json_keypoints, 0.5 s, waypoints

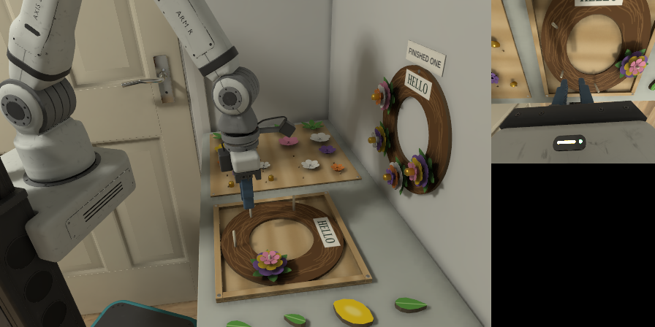R 88 -432 72, -1 -1 -100, -88 -48 1, 21. Base. Camera -473 -663 499, 81 33 -50, 33 -94 -8
{"arm": {"points": [89.0, -430.7, 192.2, 106.0, -422.2, 72.0, 70.0, -442.0, 72.5]}, "base": [0.0, 0.0, 0.000]}

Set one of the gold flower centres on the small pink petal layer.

{"arm": {"points": [207.2, -348.2, 177.8, 224.1, -338.1, 57.7, 189.8, -360.9, 58.0]}, "base": [0.2, 0.0, 0.000]}
